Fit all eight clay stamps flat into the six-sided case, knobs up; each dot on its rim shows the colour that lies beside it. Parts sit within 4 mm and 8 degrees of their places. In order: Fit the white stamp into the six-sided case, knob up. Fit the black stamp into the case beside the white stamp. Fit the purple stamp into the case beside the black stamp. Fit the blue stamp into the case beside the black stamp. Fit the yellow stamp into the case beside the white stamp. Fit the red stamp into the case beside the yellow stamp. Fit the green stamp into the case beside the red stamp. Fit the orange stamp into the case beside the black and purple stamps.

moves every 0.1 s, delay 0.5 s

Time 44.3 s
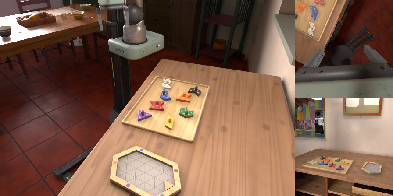C535 R459575501508598480402504480110e481484593

hold
B500498500
B500491500
B500482500
B500472500
B500464500
B500457500
B500450500
B500444500
B500440500
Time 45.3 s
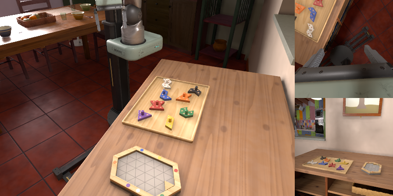C535 R456575497508598480402504480110e478484590

B500436501
B499433501
B499432500
B500432500
B500433500
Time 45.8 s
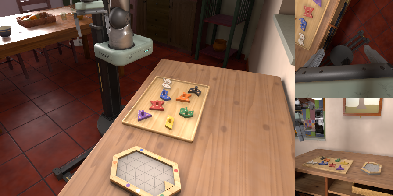C535 R437575478508598480402504480110e461484572

B500435500
B500439500
B500443500
B500448500
B499455500
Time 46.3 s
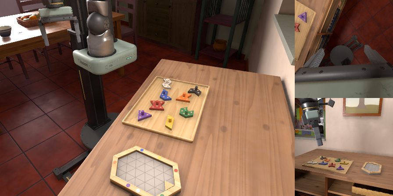C535 R412575451508598480402504479110e436484545

B499463501
B500470501
B500478500
B500488500
hold
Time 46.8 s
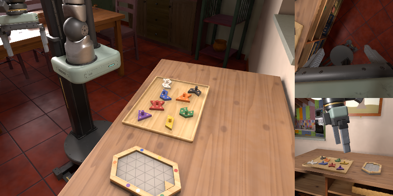C535 R389575428508598480402504479110e413484521

hold
hold
hold
R509503503
R519507507500499500500
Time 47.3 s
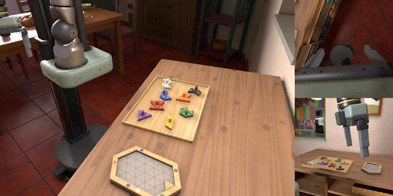C535 R381575419508598480402504479110e402484511

R532511508499498500500
R542513506498497500500
R549514502497495499500
R551514497497493499460
R551514496497493499460
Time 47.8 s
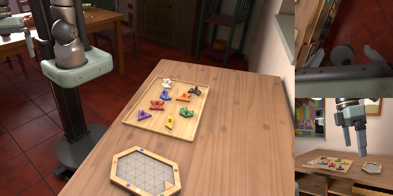C535 R384576420508598480402504479110e403484512

R551513496496493499460
R551514497496493498462
R552514497496493498500
R552514499496492498500
R548513500496492498500
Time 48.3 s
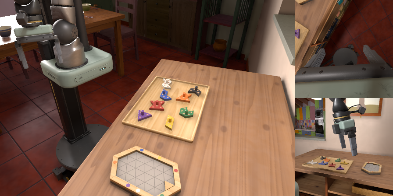C535 R408583421510597477405503470090e405484515

R533509501497495498500
R518505501
R510503501499498499500
R509503500
R509503501499498500500
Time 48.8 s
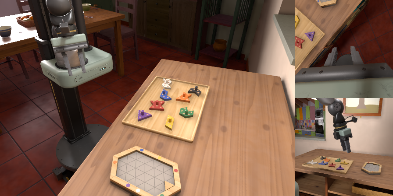C535 R437591420516594471410502457036e404484508

R510502501
R509503502499499499500
R509503501499499499500e505500498
R510503501500498500500e507501498
R510503500499498500500e507501498
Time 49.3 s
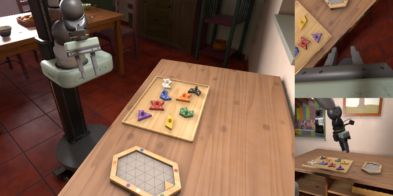C535 R446594420519593470412503453036e404484503

R511504502499498499500e507500498
R513504503499498499500e507500497
R515505503499497499500e507501497
R516505504499497499500e508501499
R515505505499497499500
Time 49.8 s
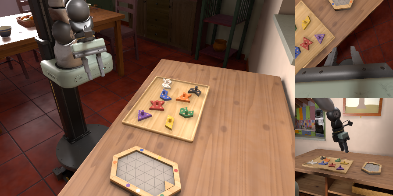C535 R451595421520593469413502450036e406484502

R515505504499497499500
R516505504499497500500
R526509510498495499500e524504506
R538514517496493497500e529506507
R543517523496491497500e526506505
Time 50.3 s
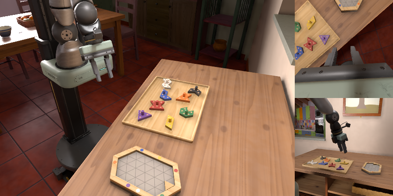C535 R459598422523592468416502446036e410485501

R541517527496491497500e520506502
R531514525497493497500e512504500
R521510520498495498500e504501497
R516507517498495498500e500500493
R516507517498495498500e499500491
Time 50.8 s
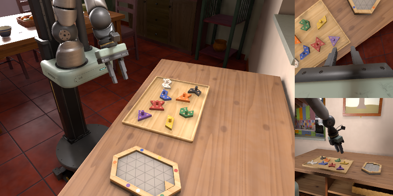C535 R474603428529590466422502438036e422487503

R514508516499496499500e503501495
R510507514500497499500e512504512
R509504513499497498500e517506524
R510502512498497498500e516506524
R508504510499498499500e514506520
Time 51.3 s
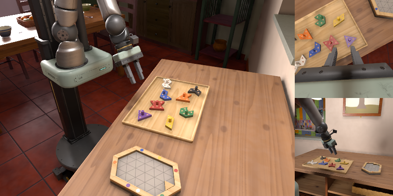C535 R488610440536586465430501429036e429488502

R508505511499498499500e513507519
R508504511499498499500e511507518
R509505514499497499500e513508521
R516510527498494498500e519515536
R521515540497492497500e522523550
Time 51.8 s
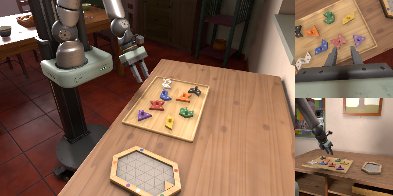C535 R494613447540585466434501425036e435491509

R522516546497492496500e517527555
R520515546497492496500e511527553
R520516547497492496500
R520517545498493497500e505533552
R523519541499494497500e504537548
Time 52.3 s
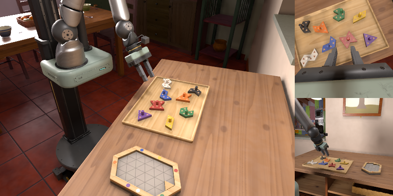C535 R500617458545583467440501420036e443496522

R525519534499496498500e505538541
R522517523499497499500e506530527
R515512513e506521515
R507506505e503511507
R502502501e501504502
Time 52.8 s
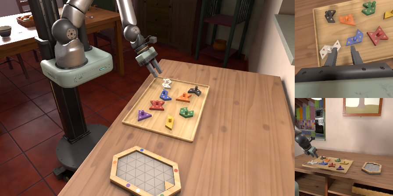C535 R512626483555578470452500412036e449512551

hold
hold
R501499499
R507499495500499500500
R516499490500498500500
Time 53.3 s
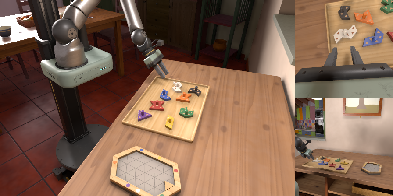C535 R521633492557577471455500411036e452526565

R524499485500496499500
R529499481500494499500
R526500483500495499500
R520501487500496499500
R514502491500497500500
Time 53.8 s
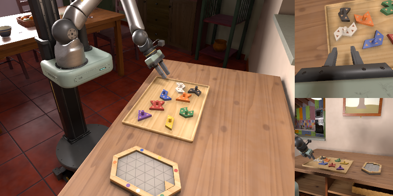C535 R523633490558577472456500410036e453526564

R511505493500498500500
R508509496
R506512498500499500500
R504513498
R502512498
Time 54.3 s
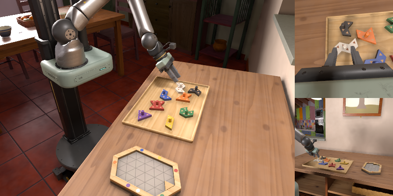C535 R536633482561576477464500407036e463529555

R502507500
R501503500
hold
R500500500500500500464
hold
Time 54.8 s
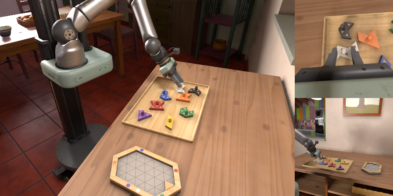C535 R539639480561576478465500406036e469535553

hold
hold
R500499500
R500495500
R500490500
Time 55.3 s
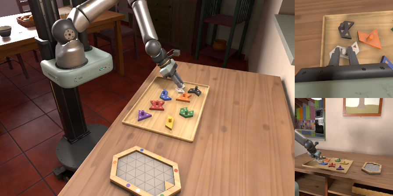C535 R540640480561576478466500406012e470537553

R500481500
R500475500
R499482500
hold
hold
hold
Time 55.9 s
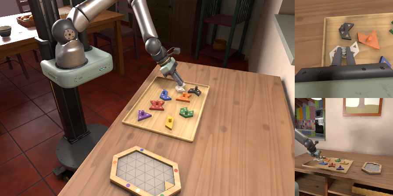C535 R540637480561576478466500406011e469535553

R499492497
R498485492e495484489
R494485482e498485485
R491489473500501500500e502491484
R488493463500502500500e508496481
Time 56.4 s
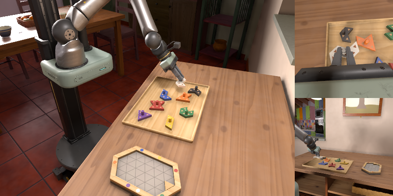C535 R540631480561576478466500406011e465528551

R485497455500503499500e513500477
R484500451500504500500e516504474
R483500449500505500500e516505473
R483499449500505500500
R483499449500504500500
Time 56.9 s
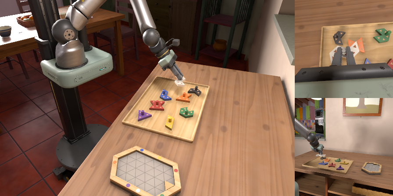C535 R536624471561576477465500406011e465522545

R483500449500504500500
R483501449500504500500
R483500449500505500500
R483499449499505500500
R483500449499504500500
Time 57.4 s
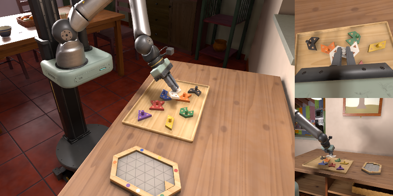C535 R527624443559576472457500410011e472524530

R483500449500504500500
R482500449500505500500
R483499449500505499500
R483499449500504499500
R483500449500504500500
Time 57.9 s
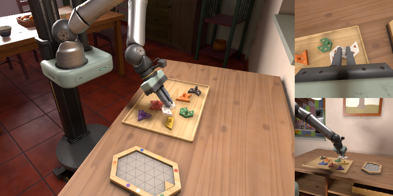C535 R518624415556576467450500413011e479529511

R483500450499505500500
R483500450499505500500
R483500450500504500500
R484500452500504500500
R485503458
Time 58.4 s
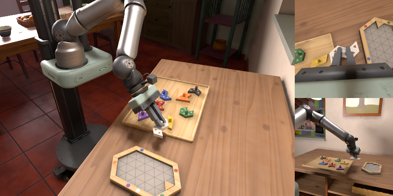C535 R508624387554576463443501418011e482535489

R488507465
R492514475500501500500
R495518485
R498518493
R499516498
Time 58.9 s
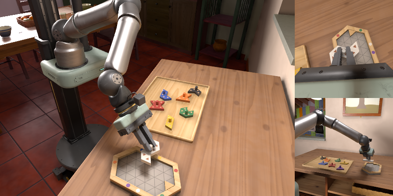C535 R498624360551576459437500423011e478543468

R500509500
hold
hold
hold
R500501500
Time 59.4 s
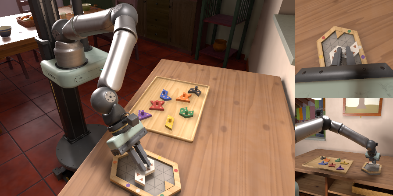C535 R495633350550576459436500423011e476551456

R500503500e502505500
R500505500e503507501
R501505500e502506500
R500506500e502506500
R499506499e502508499
R499504499
R500502499
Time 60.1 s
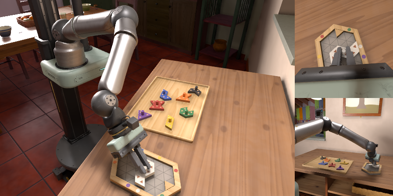C535 R495635350550576459436500423011e476553456

hold
hold
hold
R500500500500500500513
hold
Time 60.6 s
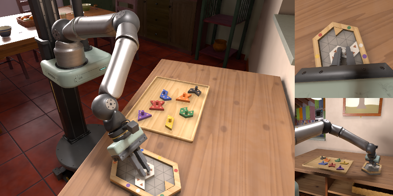C535 R495638349550576459436500423011e477557456

hold
hold
R500495500
R500485501
R502479505
R505478512
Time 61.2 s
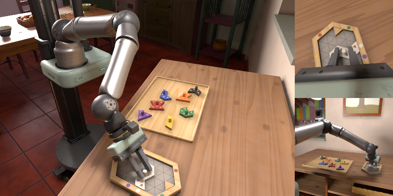C535 R495638349550576459436500423024e477557456

R510484521500499500500
R515489530
R519495538500498500512
R522498545500496500500
R523500549500496500500
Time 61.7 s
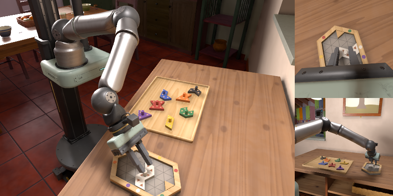C535 R495631351550576459436500423024e477553457

R523500550500496500500
R524500550500496500500
R524501550500496500500
R524500550500496500500
R523500549500496500500
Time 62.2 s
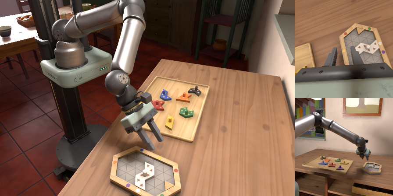C535 R505627371552576461439500420036e482545473

R524500549500496500500
R524500549500495500500
R524500550500495500500
R523500550501496500500
R524500550501496500500
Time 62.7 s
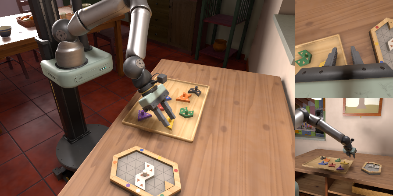C535 R518627398555575464445500416036e485539496

R523501549500496500500
R524501550500496500500
R524500550500496500500
R524500549500496500500
R524501549500496500500
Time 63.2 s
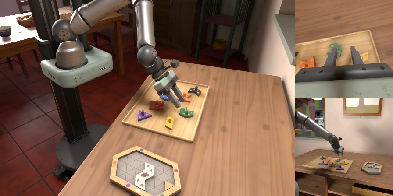C535 R532627426558575469453500412036e483535517

R523504548500496500500
R521508546500497500500
R518510538500498500500
R513511528
R508508516
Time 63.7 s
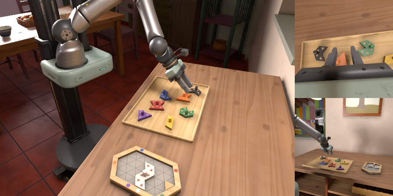C535 R545627453560575473459500409036e477533534

R503504506
R500501501
hold
hold
R503505499
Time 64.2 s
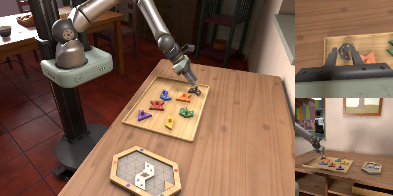C535 R555632473561575476463500407036e473535545

R505511498
R506513497
R506512497
R505511497
R504509498
R502505499
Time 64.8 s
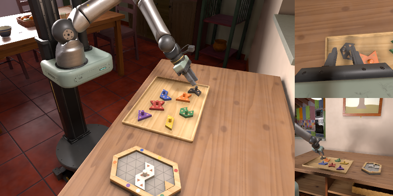C535 R555633474561575476463500407036e474537546

R501501500
hold
R500500500500500500464
hold
hold
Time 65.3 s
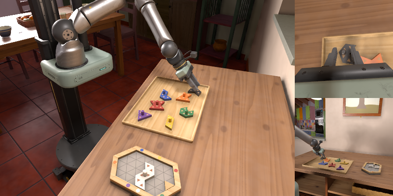C535 R558640472561575476463500407036e478543545

hold
R500499500
R500496500
R500490500
R500481500
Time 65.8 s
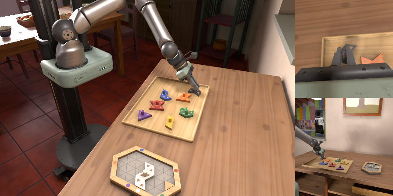C535 R559640472561575476463500407012e478543545

R500475500
R500482500
hold
hold
hold
R498492497
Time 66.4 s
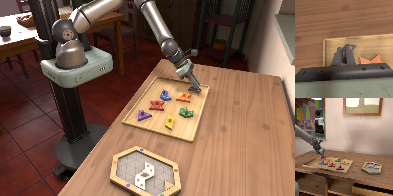C535 R559635472561575476463500407012e476539544

R495484493
R490483484
R485488474500501500500
R479494463500503500500
R475497456500505500500
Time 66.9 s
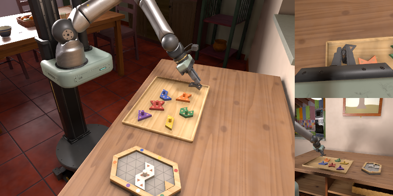C535 R559631472561575476463500407012e475535543

R473500453500506500500e508499480
R472500452500507500500e509500477
R471500452500507500500e509502476
R471501452500506500500e509504475
R472500451500506500500e509504473
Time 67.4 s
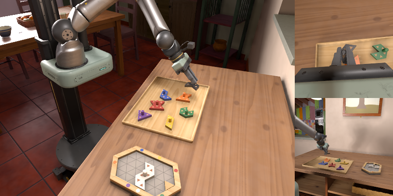C535 R550624459560575474460500408012e474530539

R472500452500506500500e509504471
R472500452499506500500e508504470
R472500452499507500500e507505468
R472500452500507500500e506506467
R471499452500506500500
